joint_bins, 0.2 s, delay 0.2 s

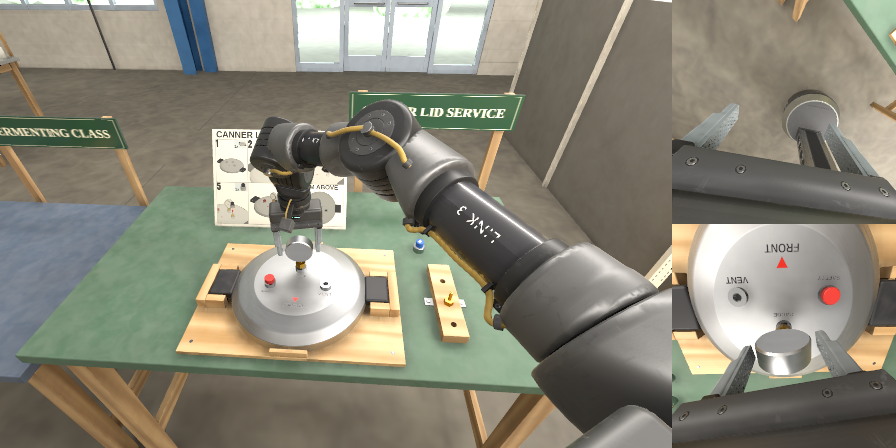R joints 99 4 -132 44 -65 35 -28, 686 -202 139, 0 0 -100, 29 96 0, 78. L joints -35 137 32 123 -58 24 157, 434 367 282, 0 0 -100, 0 -100 0, 110. Torso joints 772. Base. Head -25 38. Camera 128 -36 660, 71 -33 -62, -42 -91 0

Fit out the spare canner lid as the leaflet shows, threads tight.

128 128 128 130 128 127 41 105 128 128 128 128 128 128 128 255 128 128 128 128 128 128
